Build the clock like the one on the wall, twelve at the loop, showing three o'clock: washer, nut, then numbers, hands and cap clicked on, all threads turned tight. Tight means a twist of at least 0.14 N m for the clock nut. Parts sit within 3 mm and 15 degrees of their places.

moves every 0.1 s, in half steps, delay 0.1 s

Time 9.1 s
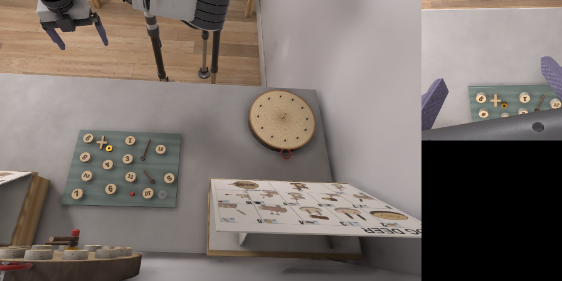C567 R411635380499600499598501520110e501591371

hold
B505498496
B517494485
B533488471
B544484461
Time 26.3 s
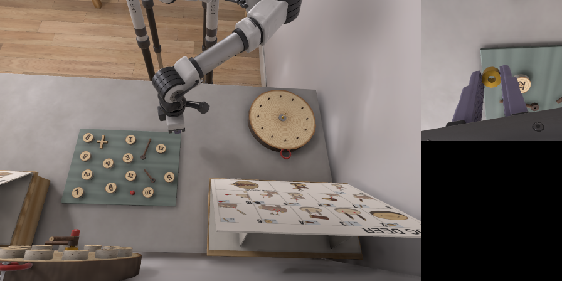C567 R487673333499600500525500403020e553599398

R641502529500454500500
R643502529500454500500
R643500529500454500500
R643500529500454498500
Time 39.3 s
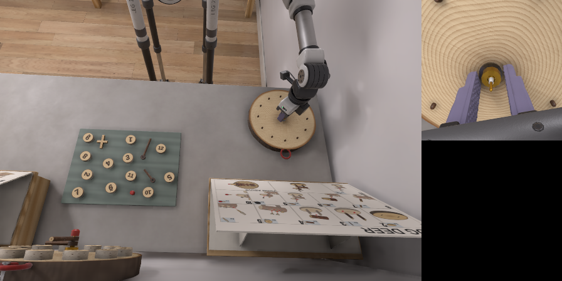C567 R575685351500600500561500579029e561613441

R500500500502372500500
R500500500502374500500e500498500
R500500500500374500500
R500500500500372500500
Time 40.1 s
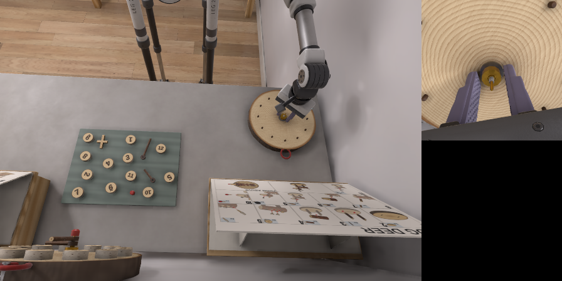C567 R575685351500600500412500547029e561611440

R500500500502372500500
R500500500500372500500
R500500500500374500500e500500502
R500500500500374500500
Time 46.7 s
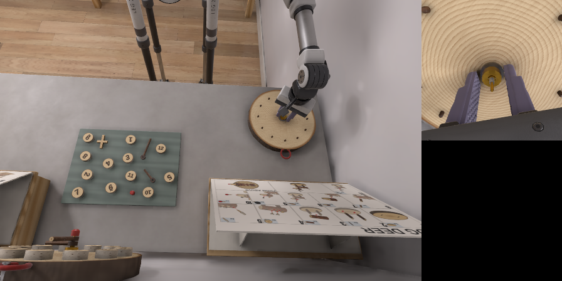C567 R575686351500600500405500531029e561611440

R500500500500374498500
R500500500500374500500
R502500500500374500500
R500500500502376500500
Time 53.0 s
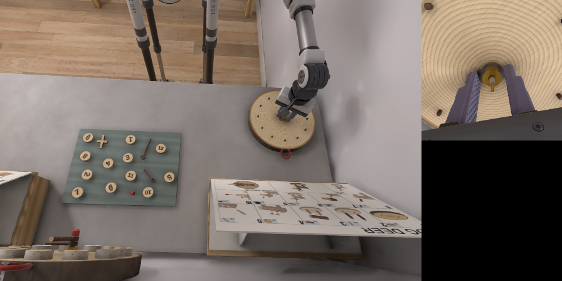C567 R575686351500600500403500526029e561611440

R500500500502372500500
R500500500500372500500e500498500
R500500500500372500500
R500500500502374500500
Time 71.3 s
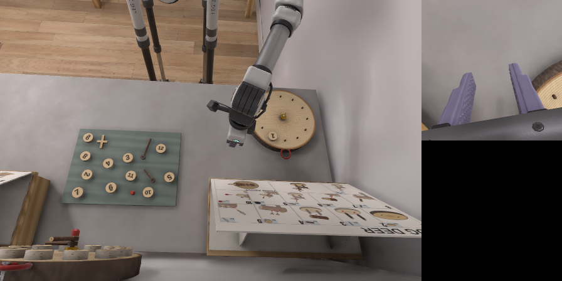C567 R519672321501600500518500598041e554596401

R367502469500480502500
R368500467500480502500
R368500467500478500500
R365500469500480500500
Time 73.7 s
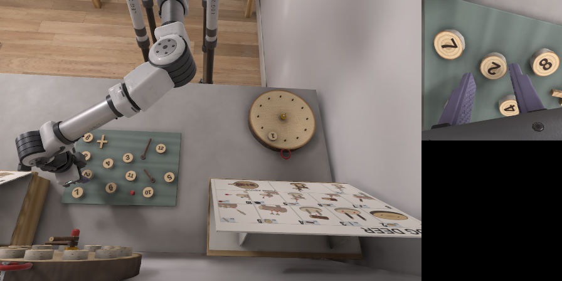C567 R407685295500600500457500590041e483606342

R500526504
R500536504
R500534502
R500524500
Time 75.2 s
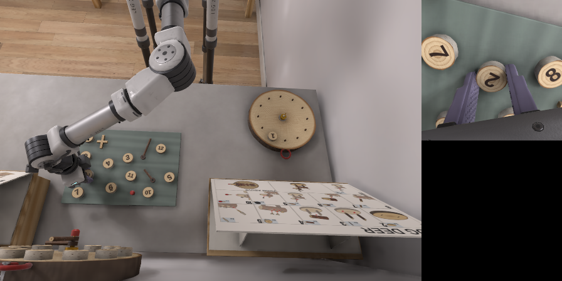C567 R407692296500600500457500590032e482610342

R502466500500502500500
R512436503500512500500
R530418510500524500500
R565414521500530500500
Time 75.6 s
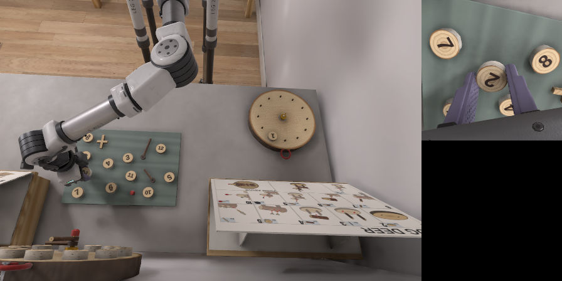C567 R409681296500600499465501594032e486604343

R601428531500532500500
R626456539502532500500
R634480541502532500500
R638496543502532500500
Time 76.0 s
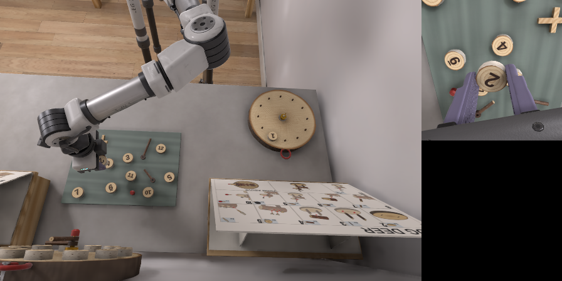C567 R432671303500600499486501599032e508596351

R638500543502532500500
R640502543502532500500
R640502543502532500500
R638500543500532500500
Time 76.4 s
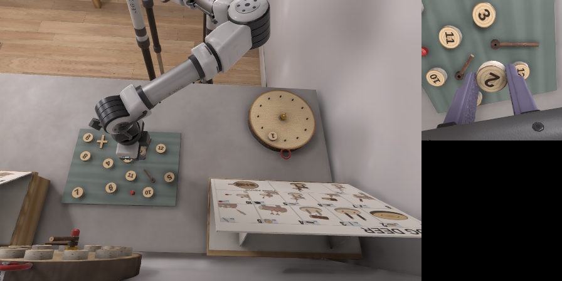C567 R459670311500600500508500600032e530595367

R638500543500532500500
R638502543500532500500
R638502541502532500500
R636500541502532500500
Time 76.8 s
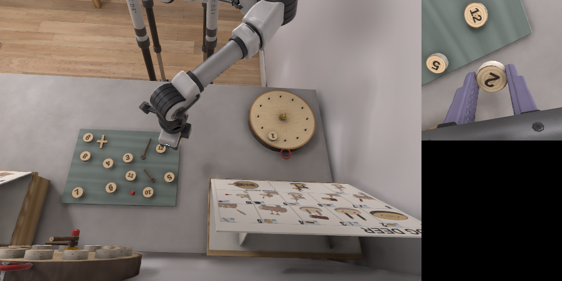C567 R487671320499600499530501595032e547595387

R636500541500530500500
R636500543500532500500
R638500543500532498500
R638500541500532498500
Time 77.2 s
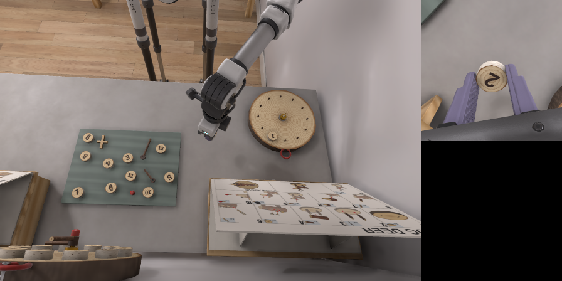C567 R515670328500600500550501587032e556597408

R636500539500532500500
R636500539500532500500
R632502539500532500500
R612504534500528500500
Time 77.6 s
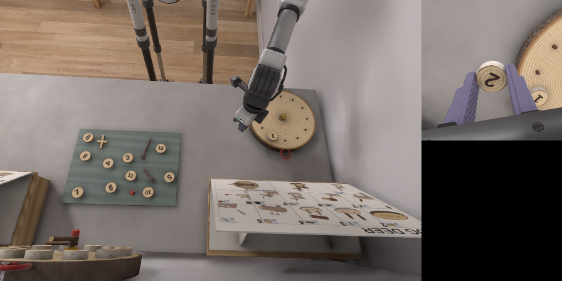C567 R542671336500600500567500574032e560600425

R585506526500524500500
R551506515500516498500
R526506507
R510504503
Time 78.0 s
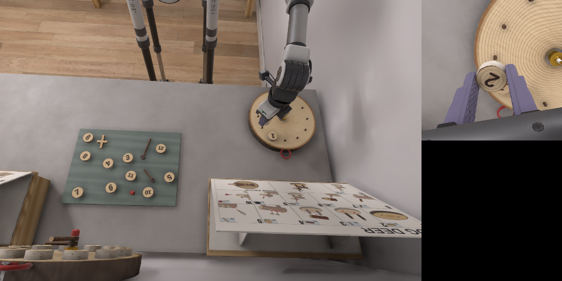C567 R555672340500600500576500565032e560601430

hold
hold
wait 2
R500530500
R500558500
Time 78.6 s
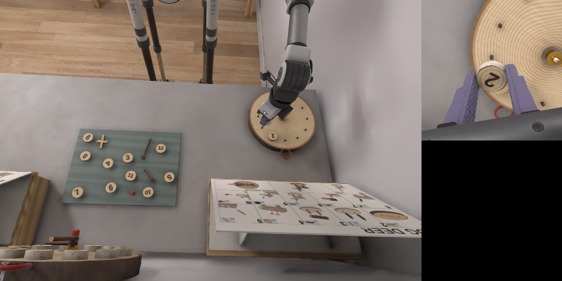C567 R555673340500600500576500565032e560602430

R498566500
R500550500
R500532500
R500522500
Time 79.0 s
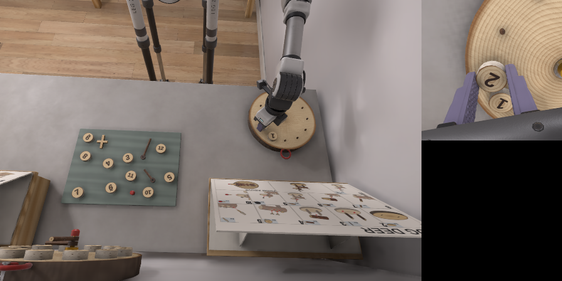C567 R555684340500600500576500565032e561608429

hold
hold
hold
R500514500
R500526500
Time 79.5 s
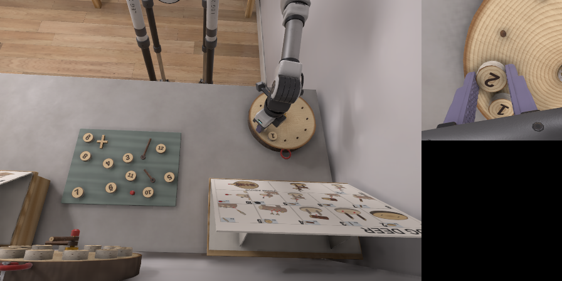C567 R555686340500600500576500565032e561609429

R500526500
R500524500
R500524500
hold
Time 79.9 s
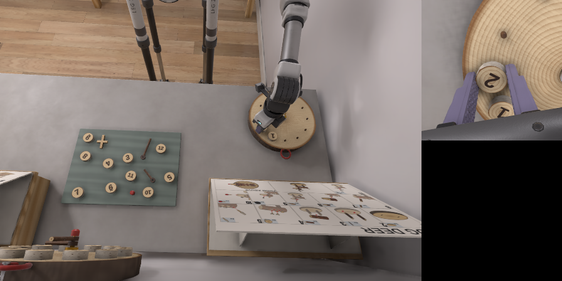C567 R555687340501600500575500566033e561609429

hold
R500510500
R500500500
R500498500
hold
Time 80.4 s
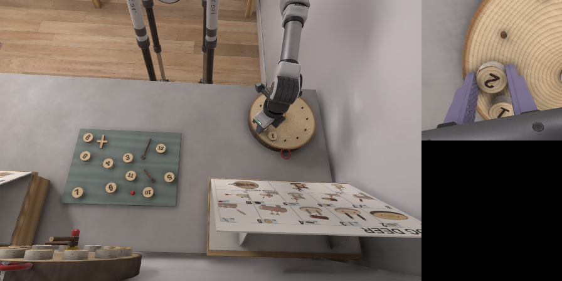C567 R555687340501600500576500566032e561609429

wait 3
R500498500500500502510
R500498500500500502508
hold
hold
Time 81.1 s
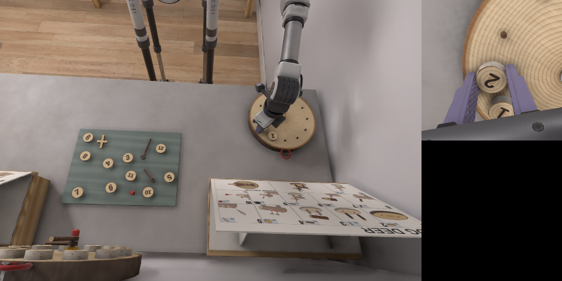C567 R555687340500600500575500566040e561609429

hold
hold
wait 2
R500486500
R496468500
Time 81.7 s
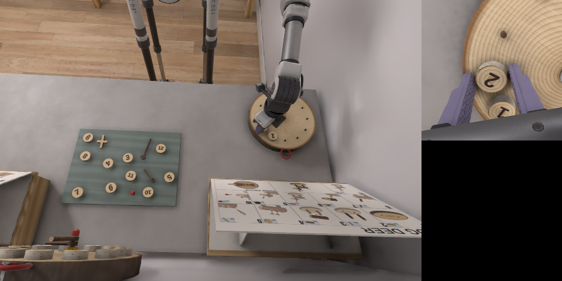C567 R555687340500600500576500566040e561609429

R482442495500502500500
R458430490500504500500
R421442480500506500500
R387464472500506500500
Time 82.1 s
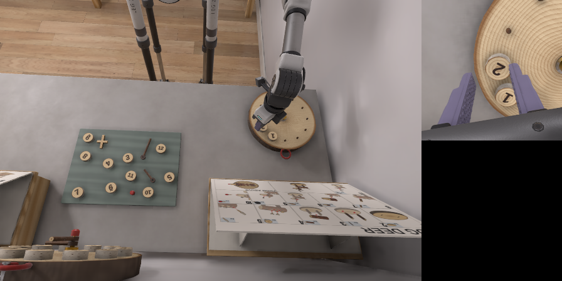C567 R550675339500600499577500564040e560602428

R370486467502506500500
R366496467502506500500
R366500467500506500500
R366500467500506500500
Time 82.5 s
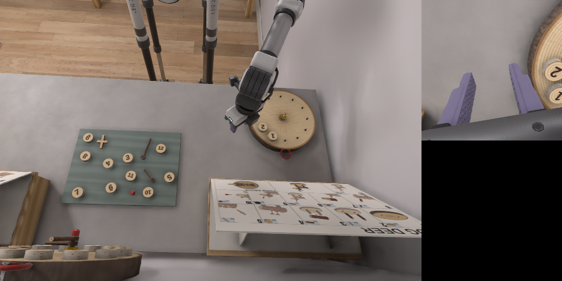C567 R524672332500600500579500561040e558600414

R366500465500506500500
R366500465500506500500
R366500465500506500500
R366500465500506500500
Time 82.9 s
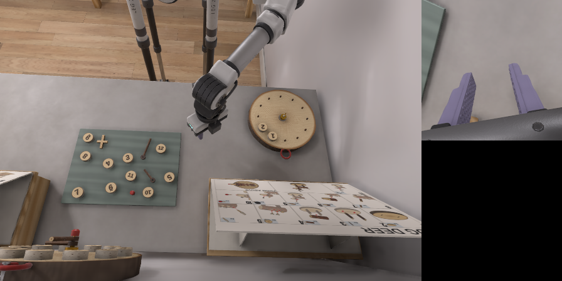C567 R497672326501600500582500558040e551599393

R366500465500506502500
R368502465500506502500
R368502465500506500500
R366506465498506500500
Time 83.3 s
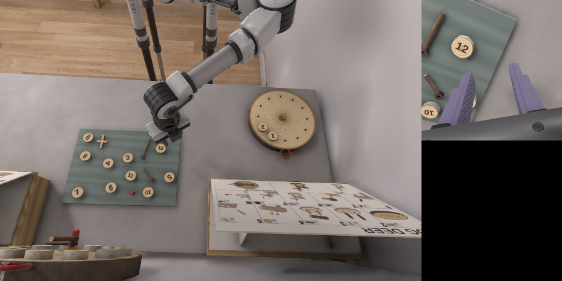C567 R470673319500600500584500554040e538599373

R368514465498506500500
R376528467500506502500
R401544475500506502500
R431554482
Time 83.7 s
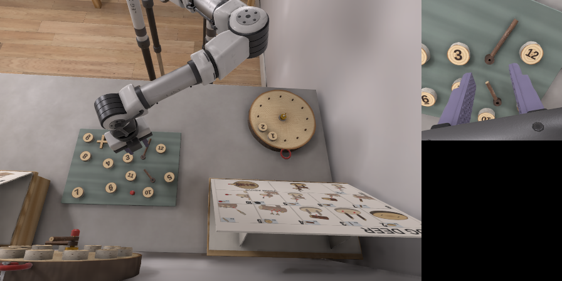C567 R444676312500600500586500551040e520603356

R466544490498502500500
R488528497
R500512500
hold
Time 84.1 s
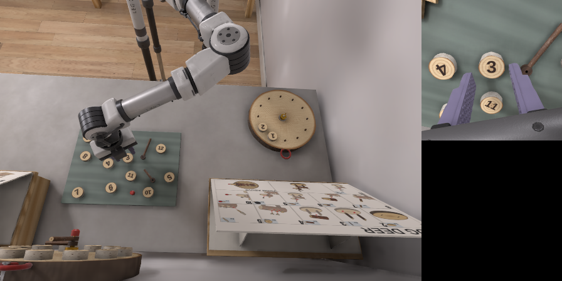C567 R437684311500600500587500550040e516607353

hold
hold
R500514498
R500528496
R500538498
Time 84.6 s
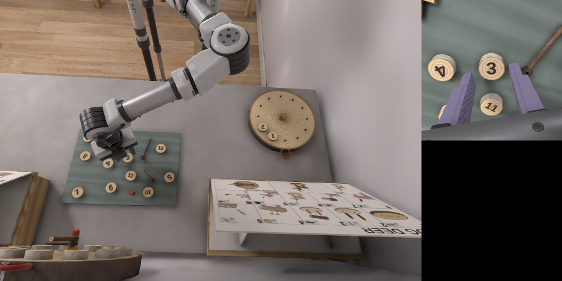C567 R437686311500600500587500550040e516609353

R500534500
R500522500
hold
hold
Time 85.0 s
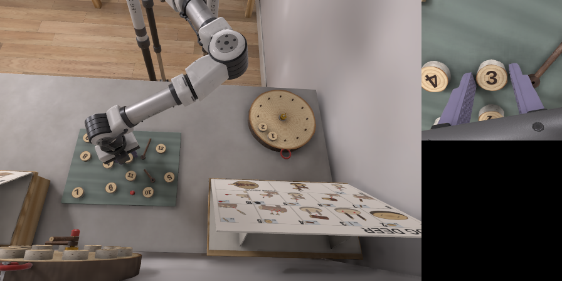C567 R437692310500600500587500550040e515611353

R500500500500500500481
hold
hold
hold
hold
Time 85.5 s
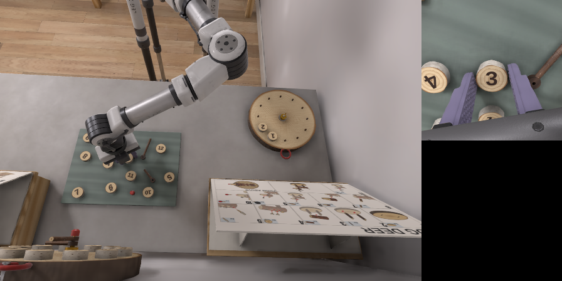C567 R437692310500600500587500550033e515611353

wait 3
R500484500
R502466502500496500500
R512438505500470500500
R527420511500440500500
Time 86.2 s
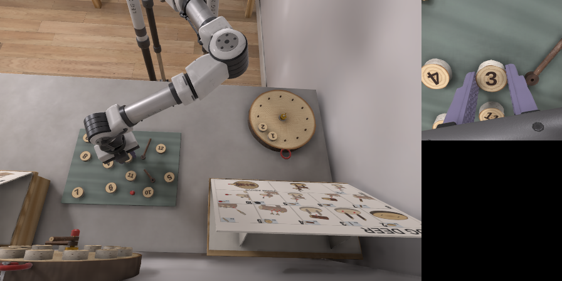C567 R438688311500600500586500552033e516608354

R561416521500420500500
R592428535500416500500
R618456544502416500500
R628478549502416498500
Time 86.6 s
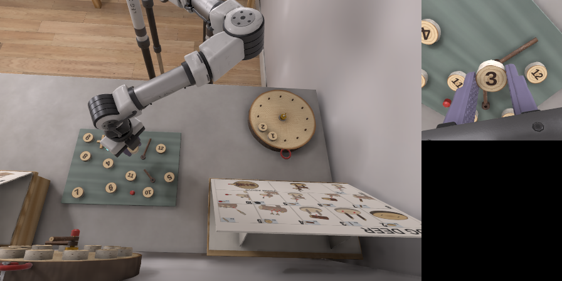C567 R451672315500600499547501588033e530597366

R632494549502416498500
R632498547502416498500
R630502549500416500500e570486612
R630502549500416500500e562488615
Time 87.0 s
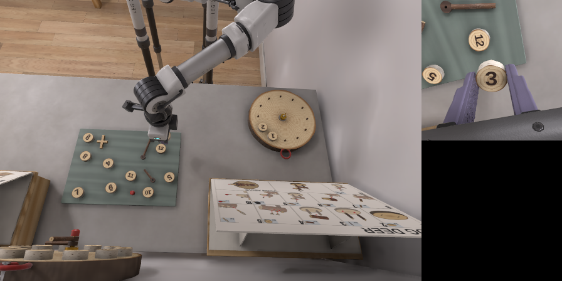C567 R478671325500600500491500600033e546592387

R630500549500416500500
R630500549502416500500
R630500549502416498500
R630500547502416498500
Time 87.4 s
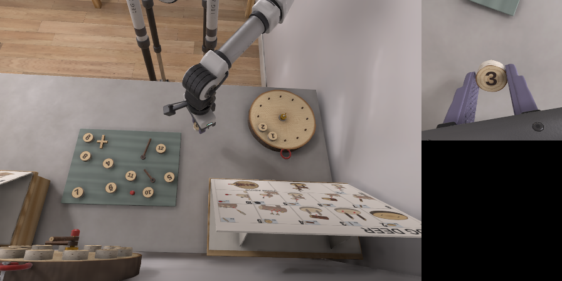C567 R504671335499600500437500578033e555590410

R630500547500416498500
R632502547500416500500e515512601
R632500547500418500500e513528595
R626502547500418500500e508526585
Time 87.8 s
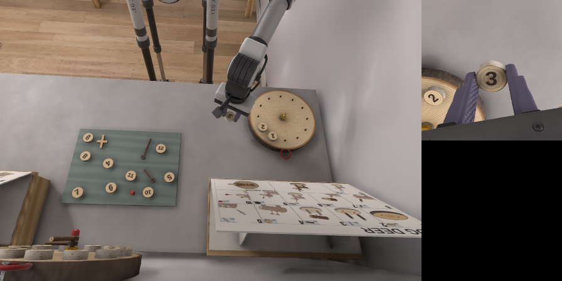C567 R530671344499600500405499530033e558591431

R606502540502426498500
R581504530502440498500
R549506517500464498500
R526508507
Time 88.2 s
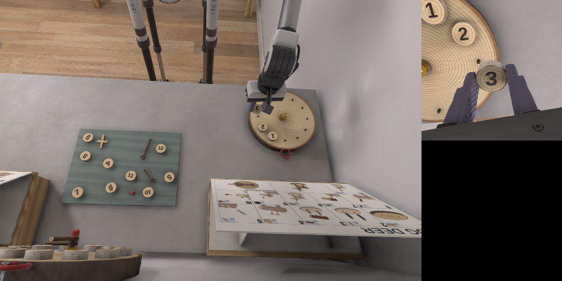C567 R550671351500600500401500484033e558592440

R510506503
hold
hold
hold
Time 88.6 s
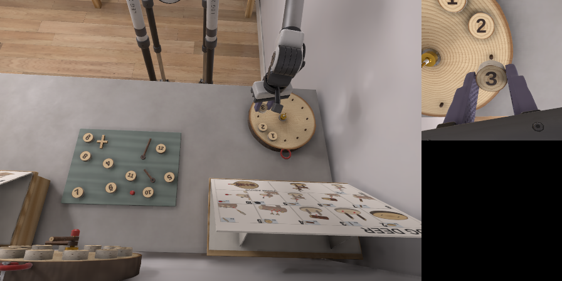C567 R552672352500600500402500481033e558592441

hold
R500530500
R500558500
R500566500
R500548500
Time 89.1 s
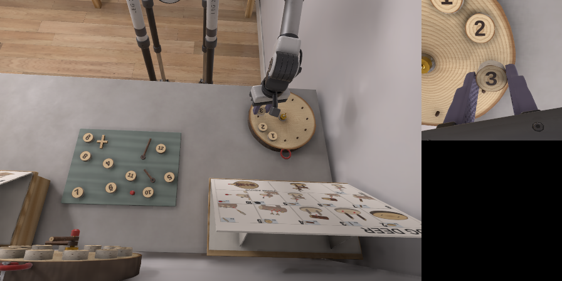C567 R552681352500600500402500481033e559596439

R500532500500500500500
R498520500
R500510500
hold
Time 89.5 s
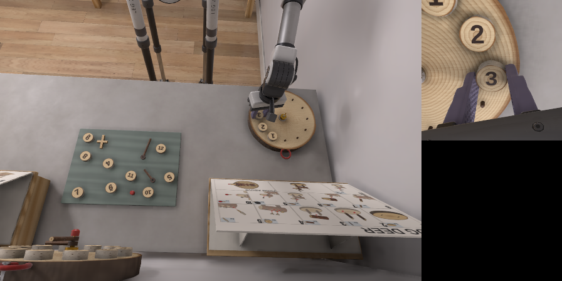C567 R552686352500600500402500481033e559599438

hold
R500514500
R500526500
R500526500
R500528500
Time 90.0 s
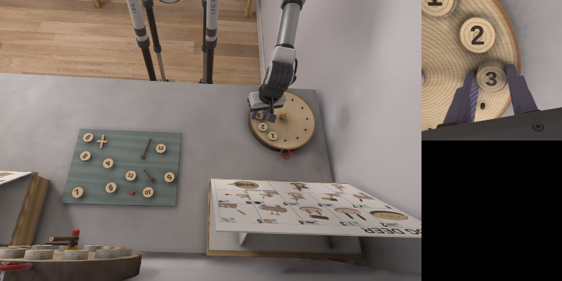C567 R552687352500600499402500481033e560599438

hold
hold
hold
R500510500
R500500500
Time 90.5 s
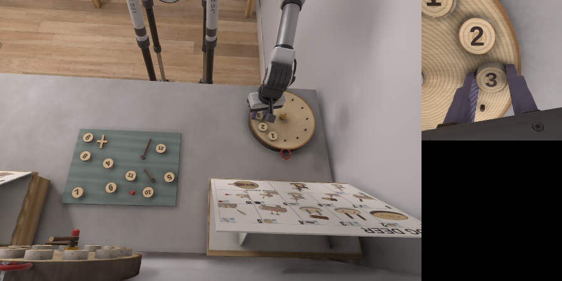C567 R552687352501600499402501481033e560599438

R500498500
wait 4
R500498500500500502510
R500498500500500502508
hold
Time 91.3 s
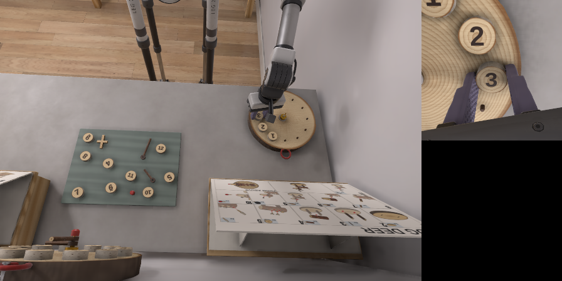C567 R552687352501600499402500481033e560599438

hold
hold
hold
hold
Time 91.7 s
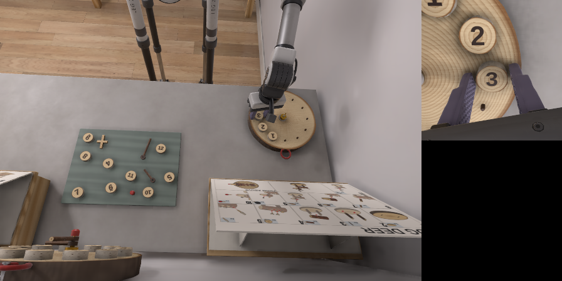C567 R552687352500600500402500481041e560599438

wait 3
R500484500
R496466500
R482442495500502500500
R459430486502504500500
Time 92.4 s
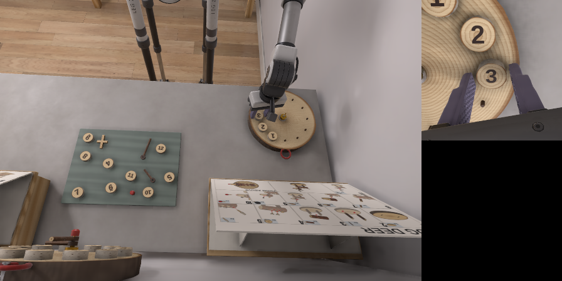C567 R552683352500600499402500481041e559596439

R421442470
R388466458500506500500
R370488453500506500500
R368496453500506500500
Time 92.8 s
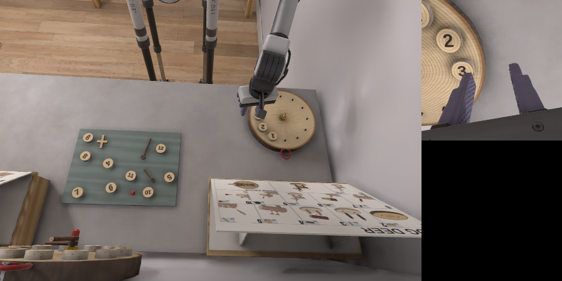C567 R535673346500600500401500484041e557590429

R366500453500504500500
R366500451500504500500e482502391
R366500451500504500500
R368500451500506500500
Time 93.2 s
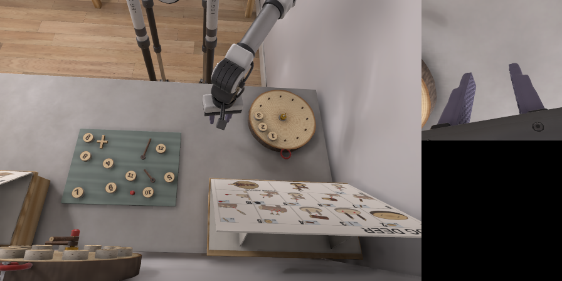C567 R508672336500600500401500487041e554589407

R368500453
R368500451500504500500
R366500451500504500500
R366500451500506500500
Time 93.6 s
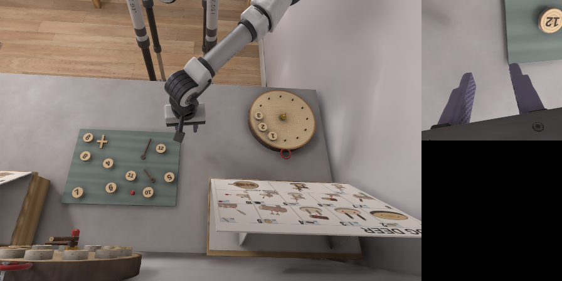C567 R481672326500600500400500490041e543590384

R368500451
R368500449500506502500
R366502449
R366506451498506500500
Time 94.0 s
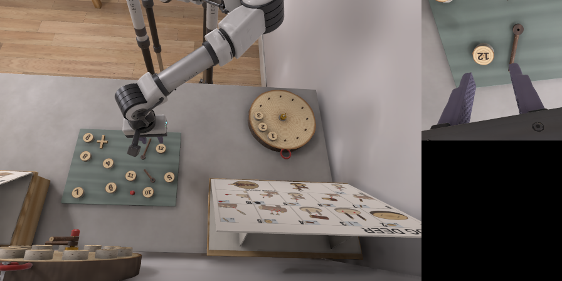C567 R454672317500600501400500494041e525592363

R368514451498504500500
R374526453498504500500
R402544463500504502500
R433554474498504502500
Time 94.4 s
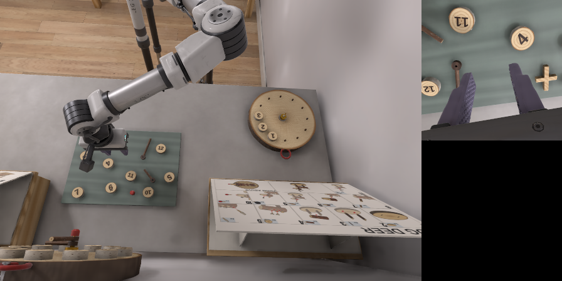C567 R428676308501600500400501497041e504598349

R469548486
R488530495498502500500
R500514498
hold
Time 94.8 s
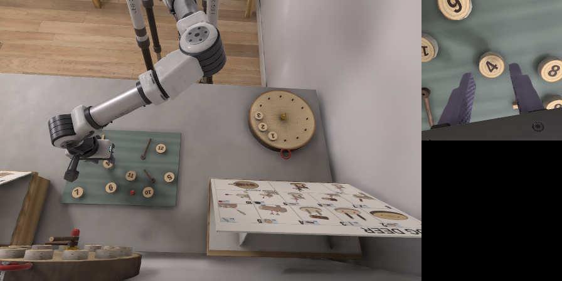C567 R422684305500600500400500499041e499602347

hold
hold
R500512500
R500526500
R500536500
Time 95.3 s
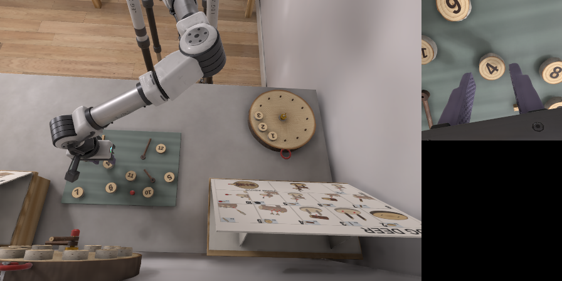C567 R422686305500600500400500499041e499603347

R500534500
R500522500
R500510500
hold
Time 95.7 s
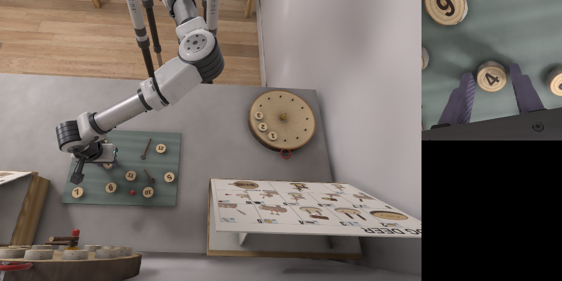C567 R422692305500600500400500499041e499606346

R502500502500500500481
hold
R500500500
hold
